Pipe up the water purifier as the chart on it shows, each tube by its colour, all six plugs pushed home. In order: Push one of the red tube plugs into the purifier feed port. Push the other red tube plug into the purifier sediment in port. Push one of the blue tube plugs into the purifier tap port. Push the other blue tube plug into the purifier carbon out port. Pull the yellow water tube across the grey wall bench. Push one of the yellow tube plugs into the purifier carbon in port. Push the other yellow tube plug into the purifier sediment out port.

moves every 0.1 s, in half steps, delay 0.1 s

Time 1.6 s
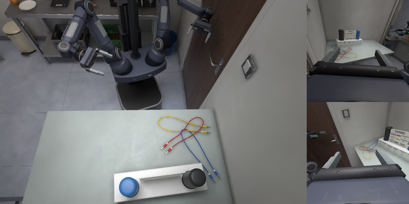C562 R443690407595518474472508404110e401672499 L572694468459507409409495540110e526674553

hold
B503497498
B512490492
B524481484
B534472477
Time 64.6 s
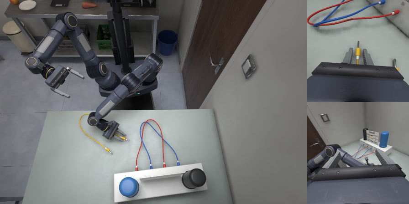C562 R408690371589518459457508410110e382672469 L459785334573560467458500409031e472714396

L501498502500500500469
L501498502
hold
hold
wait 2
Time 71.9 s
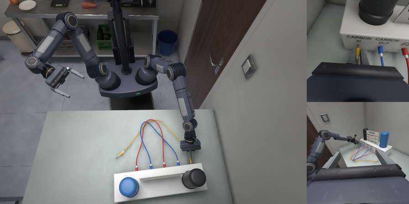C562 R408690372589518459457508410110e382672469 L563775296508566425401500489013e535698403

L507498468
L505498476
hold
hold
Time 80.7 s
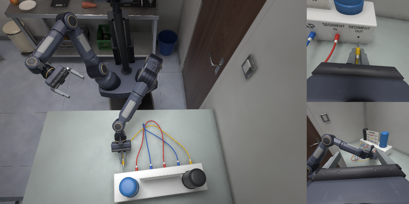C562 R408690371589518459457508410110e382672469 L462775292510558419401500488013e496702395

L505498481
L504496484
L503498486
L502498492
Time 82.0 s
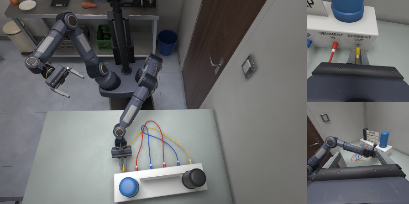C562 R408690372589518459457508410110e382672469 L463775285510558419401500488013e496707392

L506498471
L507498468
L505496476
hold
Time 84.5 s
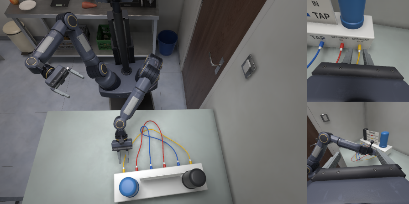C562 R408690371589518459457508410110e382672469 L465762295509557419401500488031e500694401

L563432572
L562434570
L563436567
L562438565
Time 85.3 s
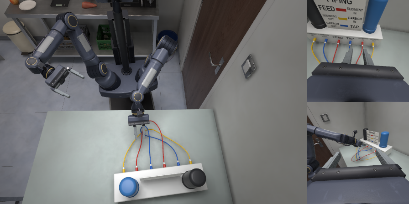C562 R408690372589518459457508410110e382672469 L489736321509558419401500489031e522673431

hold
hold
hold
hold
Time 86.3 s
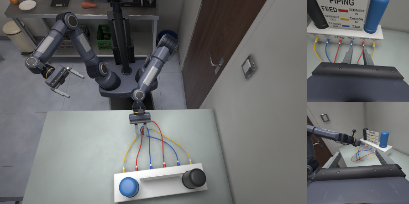C562 R408690371589518459457508410110e382672469 L489736322509558419401500488031e522673431

done
